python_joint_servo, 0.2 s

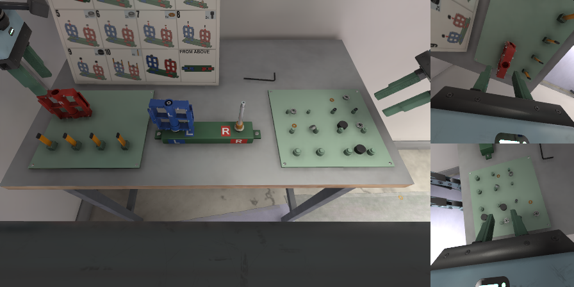R joints 127 74 -104 92 -50 74 -80, 492 -369 93, 0 62 -79, 100 1 1, 36. L joints 127 60 -93 94 -86 94 -43, 531 376 117, 0 1 -100, -98 -21 0, 45. Torso joints 377. Base. Head 0 60. Camera 192 0 436, 50 0 -87, 0 -100 0
right.servo_j([2.211, 1.284, -1.809, 1.604, -0.881, 1.286, -1.401])
right.gripper.move(0.036)
left.servo_j([2.208, 1.042, -1.617, 1.644, -1.506, 1.636, -0.758])
left.gripper.move(0.045)
torso.move(0.377)
base.move(0.000, 0.000, 0.000)
head.move(0.001, 1.049)

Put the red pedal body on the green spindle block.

left.servo_j([2.201, 1.038, -1.618, 1.649, -1.509, 1.629, -0.767])
head.move(0.003, 1.048)
